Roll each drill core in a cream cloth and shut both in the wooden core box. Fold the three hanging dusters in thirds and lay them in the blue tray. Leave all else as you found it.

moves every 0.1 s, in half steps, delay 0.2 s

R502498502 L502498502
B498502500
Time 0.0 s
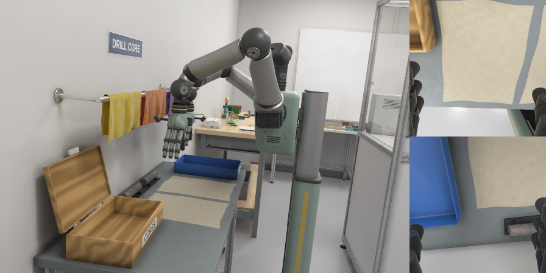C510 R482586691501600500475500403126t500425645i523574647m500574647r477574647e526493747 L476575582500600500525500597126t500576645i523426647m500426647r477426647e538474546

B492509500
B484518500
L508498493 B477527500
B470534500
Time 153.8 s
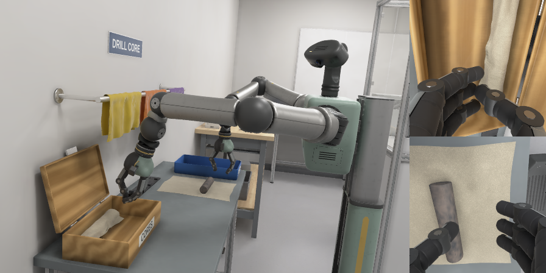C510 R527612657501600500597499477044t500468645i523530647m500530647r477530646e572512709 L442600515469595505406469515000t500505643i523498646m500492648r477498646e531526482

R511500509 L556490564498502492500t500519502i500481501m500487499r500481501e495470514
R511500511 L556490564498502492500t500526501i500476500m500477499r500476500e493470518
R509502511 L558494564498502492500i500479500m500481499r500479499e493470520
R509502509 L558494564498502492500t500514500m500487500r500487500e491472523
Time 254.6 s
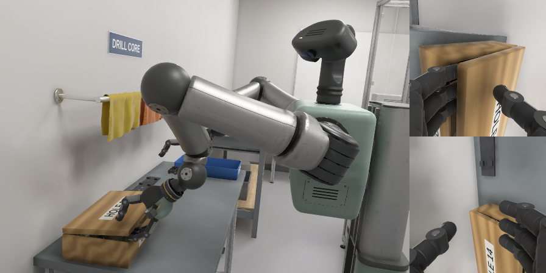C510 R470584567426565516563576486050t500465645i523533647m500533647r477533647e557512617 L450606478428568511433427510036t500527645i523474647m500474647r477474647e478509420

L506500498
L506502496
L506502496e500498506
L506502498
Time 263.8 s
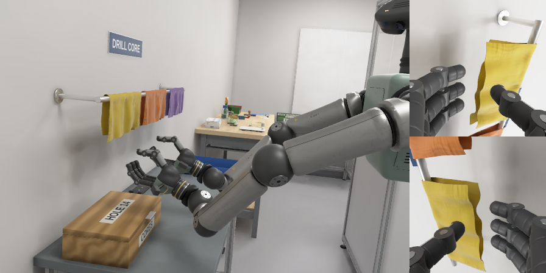C510 R460569560411456509457590505030t500475645i523523647m500523647r477523646e575552579 L450569513415456528542410486029t500524645i523477646m500477647r477477646e540550446

R494486502500502502500 L494488498
R486474503e500504494 L486478497500498502500e502506494
R482468503 L482474495e502512494
R484470505500502500500 L484474495502498500500e502508494
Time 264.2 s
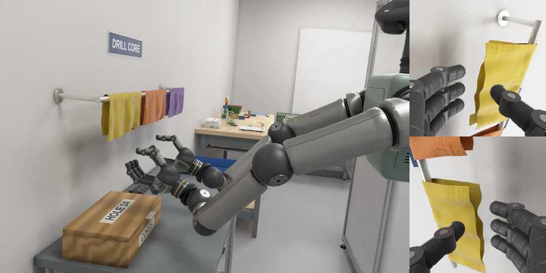C510 R459567561411456510456590505030t500475645i523523647m500523647r477522646e575552579 L448567513415456528542410486029t500524645i523477646m500477647r477477646e540550446

R482466505 L482472497500498500500e500504496
R480466505500502502500 L482474497500498502500e504506498
R480466507 L480474495
R482466505500502500500 L482472495500498502500
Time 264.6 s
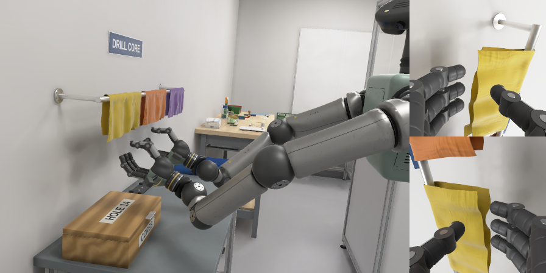C510 R454561562411455511456589505030t500475645i523523647m500523647r477522646e574550579 L444562512414456526543410487029t500524645i523477646m500477647r477477646e540551444

R484468505500504500500 L484472495
R486472503 L486476497502498500500
R494482502 L492484498
L500494500500500500500
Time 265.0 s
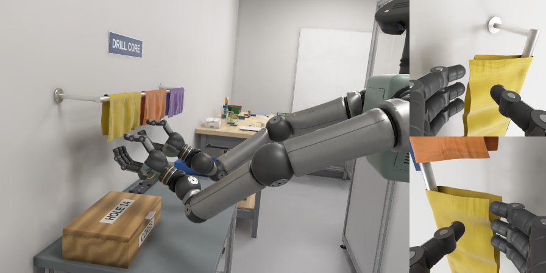C510 R449554563412455513455589506030t500475645i523523647m500523647r477523646e572547578 L439557511415454525544411487029t500524645i523477646m500477647r477477646e539549444

L504496500
hold
hold
hold
hold
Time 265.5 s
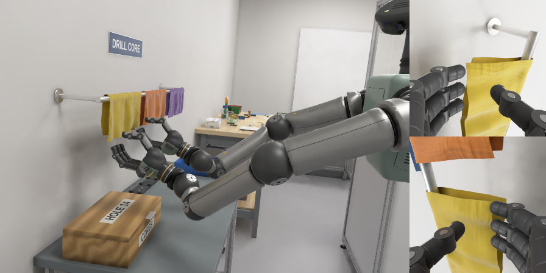C510 R448553564412455513455589506030t500475645i523523647m500523647r477522646e571546578 L438556511414455525544411487029t500524645i523477646m500477647r477477646e539548444

L506496500
R506496500
hold
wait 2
R500500500 L496492500
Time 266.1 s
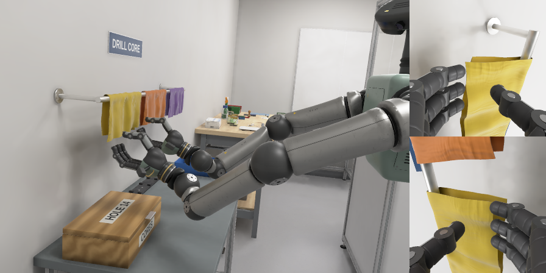C510 R448553564412455513455589506030t500475645i523523647m500523647r477522646e572546578 L438556511414455525544411487029t500524645i523477646m500477647r477477646e539548444

R496502502 L490488501
R496502504 L490486503
R496502504 L490488503498500500500
R494502504 L488490503
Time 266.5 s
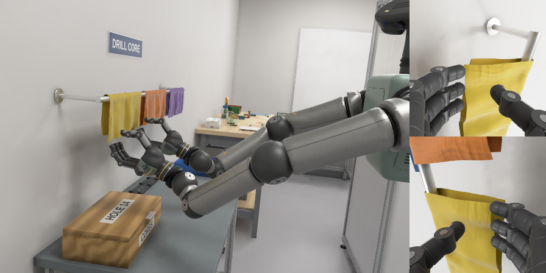C510 R447554564412455513455589506030t500475645i523523647m500523647r477523646e571547577 L437555512414454525544411487029t500524645i523477646m500477647r477477646e539548445

R492498502 L484496503
R492498502 L484498503
R494498502 L486498503
R496496502 L490498503
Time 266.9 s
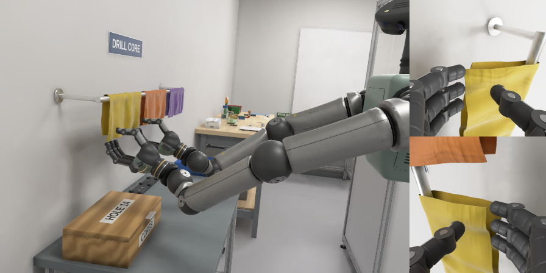C510 R445554565412455513455589506030t500475645i523523647m500523647r477522646e571548574 L433554513414455525544411488029t500524645i523477646m500477647r477477646e539548447

R498494502 L492498502
R500496500 L498496500
L502496498
hold
